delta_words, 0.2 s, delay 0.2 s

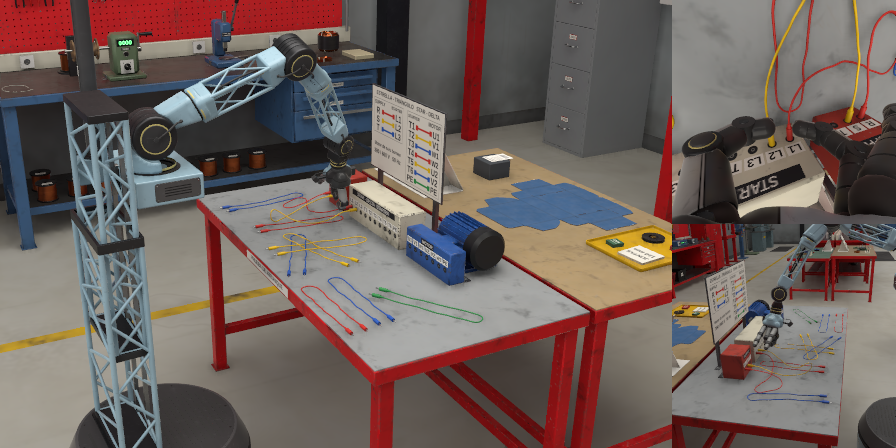R 8 1138 3020, -1 94 34, -32 -32 89, 20, tips 0 -23 158, 30 124 157, 0 21 160, -30 125 156. Camera 1222, 0 38 93, 100 0 0

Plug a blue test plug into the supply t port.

R left 56 up 1 away 17 tipnear 3 cw 24 tipleft 1 close 1t500500500i500500500m500500500r500501500
